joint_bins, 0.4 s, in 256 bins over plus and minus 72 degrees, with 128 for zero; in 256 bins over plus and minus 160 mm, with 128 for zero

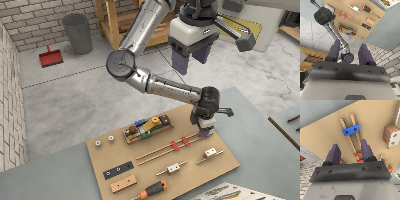R joints 61 9 -108 110 55 -82 -28, 291 44 70, 1 -1 -100, 69 72 0, 56. L joints 118 17 -95 101 117 -89 -29, 439 -1 502, 0 0 -100, 93 -36 0, 52. Torso joints 463. Base. Camera 807 115 808, -56 -33 -76, -52 86 0

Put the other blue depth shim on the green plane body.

128 122 124 122 129 132 117 153 128 128 128 128 128 128 128 141 128 128 128 128
